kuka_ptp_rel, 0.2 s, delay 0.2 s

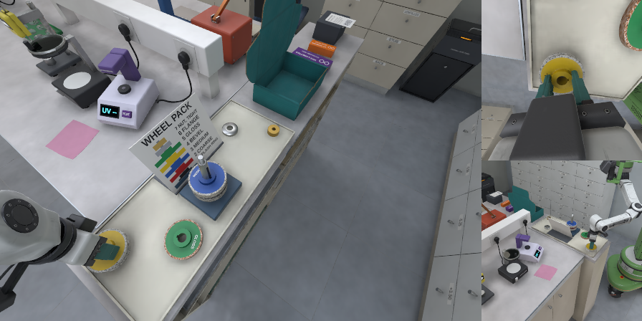R joints -113 72 89 77 -72 -87 42, 512 510 51, 0 0 -100, -11 -99 0, 39. Torso joints 535. Base. Head 8 60. Camera 508 205 519, 49 7 -87, 14 -99 0

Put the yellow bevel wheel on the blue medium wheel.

PTP_REL {A1 2.72, A2 1.62, A3 -1.95, A4 2.33, A5 -1.30, A6 -2.67, A7 -2.75}
GRIP(29.5)
